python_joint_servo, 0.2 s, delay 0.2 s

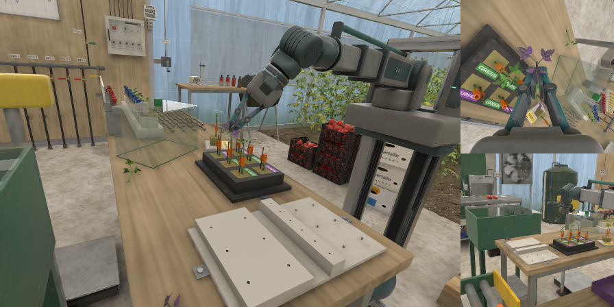R joints -10 93 101 100 -23 -66 -41, 817 54 1036, 52 -27 -81, 66 -48 58, 4. Torso joints 695. Camera 1099 543 1174, -46 -81 -35, -88 47 7
arm.servo_j([-0.177, 1.625, 0.101, 0.100, -0.406, -1.144, -0.713])
arm.gripper.move(0.004)
torso.move(0.695)

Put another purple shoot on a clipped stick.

arm.servo_j([-0.148, 1.563, 0.053, 0.053, -0.710, -0.926, 0.261])
arm.gripper.move(0.005)
